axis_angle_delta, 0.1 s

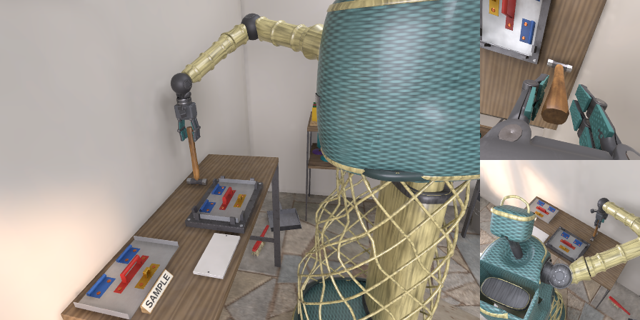R 698 -299 244, 0 -3 -100, 97 -22 1, 50. Base. Camera 383 908 664, 8 -91 -41, -100 -5 -8

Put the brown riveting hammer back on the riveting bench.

position: -0.1 -0.8 2.6; rotation: 0.97 0.24 0.02 0.9
base: 0.0 0.0 0.0
